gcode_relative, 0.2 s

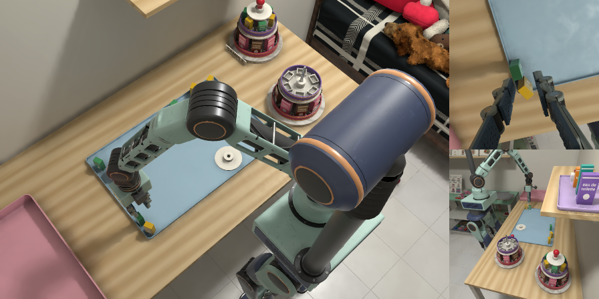R 394 342 121, 0 -1 -100, -1 -100 1, 32. Base. Camera -136 499 1374, 36 -34 -87, -66 -75 2

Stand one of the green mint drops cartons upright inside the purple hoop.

G91 G1 X2.7 Y10.7 Z-17.8 A0.0 B0.0 C0.5 S32.0
